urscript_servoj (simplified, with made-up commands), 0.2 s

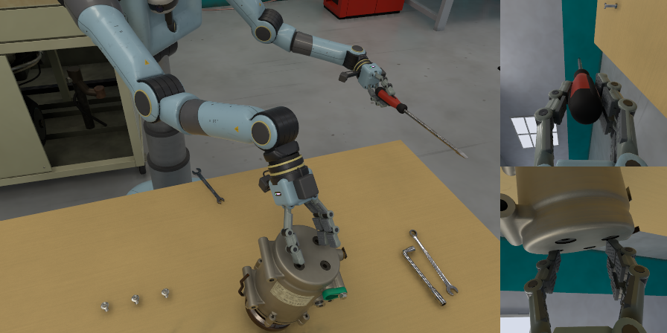R joints 56 17 52 -3 -69 15, 743 -480 233, 55 -33 -77, 45 89 -6, 61. L joints 38 14 46 98 -53 -4, 718 220 166, 71 -69 -11, -8 8 -99, 30. Torso joints 461. Camera 851 -938 824, -35 67 -65, 88 47 1
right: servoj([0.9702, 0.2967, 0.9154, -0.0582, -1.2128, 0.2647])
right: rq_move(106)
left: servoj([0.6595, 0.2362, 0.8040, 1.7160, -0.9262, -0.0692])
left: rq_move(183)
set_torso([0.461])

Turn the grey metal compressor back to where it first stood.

right: servoj([0.9718, 0.2970, 0.9014, -0.0605, -1.2159, 0.2692])
right: rq_move(108)
left: servoj([0.6595, 0.2355, 0.8049, 1.7176, -0.9255, -0.0705])
left: rq_move(253)
